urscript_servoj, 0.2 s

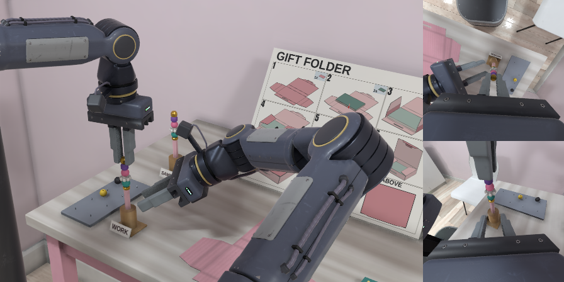R joints 8 57 37 82 11 51 -95, 486 96 67, -22 82 -53, 96 27 1, 32. L joints 3 28 32 85 -33 82 -146, 475 133 159, 0 0 -100, 2 100 0, 13. Torso joints 397. Base. Camera -455 -413 717, 83 33 -44, 36 -93 -1
servoj([0.1385, 0.9988, 0.6429, 1.4392, 0.1890, 0.8902, -1.6579]) # right
rq_move(182) # right
servoj([0.0449, 0.4923, 0.5552, 1.4826, -0.5698, 1.4348, -2.5446]) # left
rq_move(226) # left
set_torso([0.397])
set_base([0.000, 0.000, 0.0000])

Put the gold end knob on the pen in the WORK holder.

servoj([0.1273, 1.0010, 0.6433, 1.4428, 0.1902, 0.8778, -1.6509]) # right
servoj([0.0384, 0.4898, 0.5439, 1.4849, -0.5642, 1.4313, -2.4924]) # left
rq_move(200) # left
set_base([0.000, 0.000, -0.0002])
